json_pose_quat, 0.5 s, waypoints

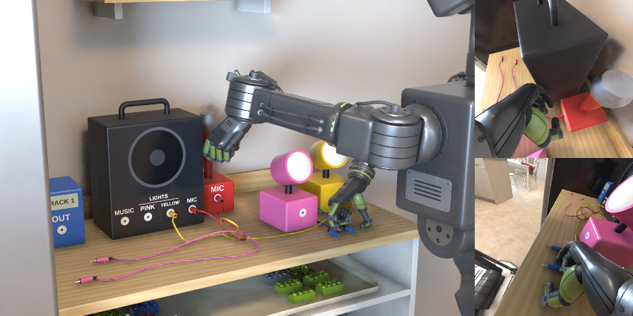R 397 -38 -3, -39 8 -92, 20 98 0, 30, tips 17 16 107, 16 77 108, 7 44 74, -10 40 66, -22 39 59. L 670 167 162, 43 -28 -86, -6 -96 28, 11, tips 17 -28 106, 17 -66 108, 6 -43 75, -10 -40 66, -21 -39 60. Base. Camera -835 1151 627, 80 -55 -25, -57 -82 0
{"right": {"position": [0.397, -0.038, -0.003], "rotation": [0.204, -0.098, -0.974, -0.021], "gripper": 0.030, "thumb": [0.017, 0.016, 0.107], "index": [0.016, 0.077, 0.108], "middle": [0.007, 0.044, 0.074], "ring": [-0.010, 0.040, 0.066], "little": [-0.022, 0.039, 0.059]}, "left": {"position": [0.670, 0.167, 0.162], "rotation": [0.143, 0.964, 0.001, 0.222], "gripper": 0.011, "thumb": [0.017, -0.028, 0.106], "index": [0.017, -0.066, 0.108], "middle": [0.006, -0.043, 0.075], "ring": [-0.010, -0.040, 0.066], "little": [-0.021, -0.039, 0.060]}, "base": [0.000, 0.000, 0.000]}

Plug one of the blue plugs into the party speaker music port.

{"right": {"position": [0.400, -0.035, -0.007], "rotation": [0.203, -0.098, -0.974, -0.022], "gripper": 0.018, "thumb": [0.017, 0.022, 0.106], "index": [0.017, 0.067, 0.107], "little": [-0.021, 0.039, 0.059]}, "left": {"position": [0.670, 0.168, 0.161], "rotation": [0.145, 0.964, 0.001, 0.221], "gripper": 0.012, "thumb": [0.017, -0.027, 0.107], "index": [0.017, -0.067, 0.107], "middle": [0.006, -0.044, 0.075]}}
